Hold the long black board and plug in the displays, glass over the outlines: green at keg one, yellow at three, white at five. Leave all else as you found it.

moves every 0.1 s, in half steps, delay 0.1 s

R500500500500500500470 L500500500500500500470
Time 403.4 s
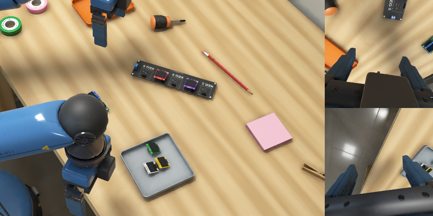C555 R483727363500600500535500594094e404679352 L486727466500600500465500406094e411691450

R502500510508510502500 L508500498
R505500528518524503500 L520502493
R510502546530540505500 L535502487
R515504561540554506500 L553504482500498500500
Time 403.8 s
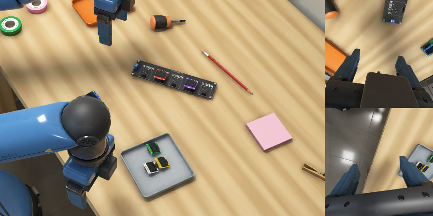C555 R484728369499599513551489585068e406678351 L490728465500600500465500406064e415690450

R521504569548564508500 L569506475
R523502573550566510500 L579506467500498500500
R523500573552566510500 L582506461500498498500
R523498571552568508500 L582506457500496498500
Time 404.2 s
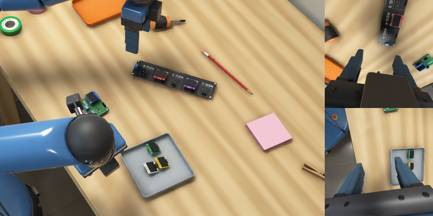C555 R489728384507588547585470543064e405679350 L507729458500600500466500406064e429686450

R523500569550568508500 L576506457
R525498569550566508500 L568504457500498498500
R527498567550568508500 L553504464
R527498565550568508500 L537502474
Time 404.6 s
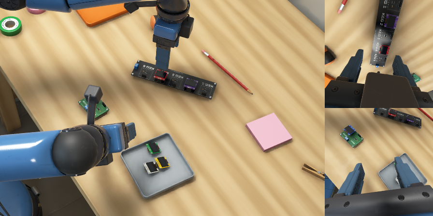C555 R494728399531567567595472484064e397683350 L522731449500600500468500405064e442679447

R527498563550568506500 L519502487
R527498561550566506500 L506500496
R522498551544558506500 L500498500
R516498537534546505500
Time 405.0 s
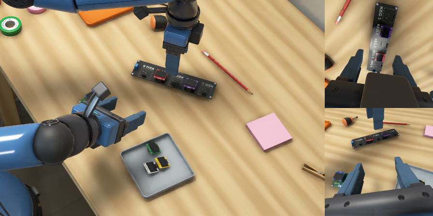C555 R500728412560546565576492435064e389686354 L525731447500600500468500405064e445677446

R509498522522530501500
R504500508
R502498502502502500500
R500498500
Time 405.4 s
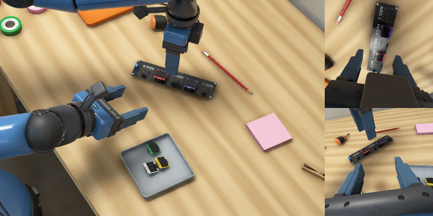C555 R501728415568540561566500425064e387687355 L525731447500600500468500405064e445677446

hold
R498504500 L500506500
R500518500e500518500 L500518500e500518500
R500532500e500536500 L500530500e500536500
